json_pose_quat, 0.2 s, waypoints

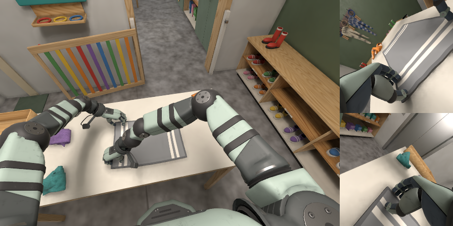R 390 172 24, 0 5 -100, 5 100 5, 29, tips 13 18 104, 17 60 105, 3 60 105, -10 61 102. L 587 157 23, 1 -5 -100, 6 100 -5, 29, tips 13 -19 104, 18 -60 105, 3 -60 105, -10 -61 102. Base. Head -12 54. Camera 128 -14 692, 57 -12 -81, -21 -98 0
{"right": {"position": [0.390, 0.172, 0.024], "rotation": [0.001, -0.025, -0.999, -0.026], "gripper": 0.029, "thumb": [0.013, 0.018, 0.104], "index": [0.017, 0.060, 0.105], "middle": [0.003, 0.060, 0.105], "ring": [-0.010, 0.061, 0.102]}, "left": {"position": [0.587, 0.157, 0.023], "rotation": [0.004, 0.029, 0.999, -0.025], "gripper": 0.029, "thumb": [0.013, -0.019, 0.104], "index": [0.018, -0.060, 0.105], "middle": [0.003, -0.060, 0.105], "ring": [-0.010, -0.061, 0.102]}, "base": [0.000, 0.000, 0.000], "head": [-0.209, 0.941]}

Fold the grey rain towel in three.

{"right": {"position": [0.390, 0.172, 0.022], "middle": [0.004, 0.060, 0.105]}, "left": {"position": [0.586, 0.156, 0.021], "thumb": [0.013, -0.019, 0.105], "index": [0.018, -0.059, 0.105], "middle": [0.003, -0.059, 0.105]}}
